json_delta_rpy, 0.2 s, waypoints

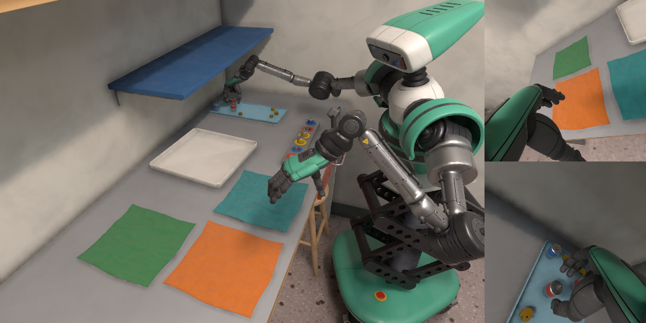R 695 -550 65, 1 1 -100, 87 -49 0, 45, tips 15 17 124, 24 77 125, 7 77 125, -10 41 66, -22 39 60. L 473 365 223, 0 0 -100, -100 0 0, 96, tips 15 12 123, 21 -106 124, 4 -106 125, -12 -107 122, -28 -104 102. Base. Camera 556 1016 760, 6 -83 -56, -100 -4 -5

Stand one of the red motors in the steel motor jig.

{"right": {"position": {"x": 0.3, "y": -0.5, "z": -15.5}, "thumb": {"thumb_x": 0.1, "thumb_y": -0.5, "thumb_z": 0.0}, "index": {"index_x": 0.0, "index_y": -0.6, "index_z": 0.0}, "middle": {"middle_x": 0.0, "middle_y": -0.1, "middle_z": 0.0}, "ring": {"ring_x": 0.0, "ring_y": 0.1, "ring_z": 0.0}, "little": {"little_x": 0.2, "little_y": 0.0, "little_z": 0.1}}, "left": {"position": {"x": 0.0, "y": 0.1, "z": 0.0}}, "base": {"forward": -0.1, "left": 0.1, "turn_left": 0.0}}
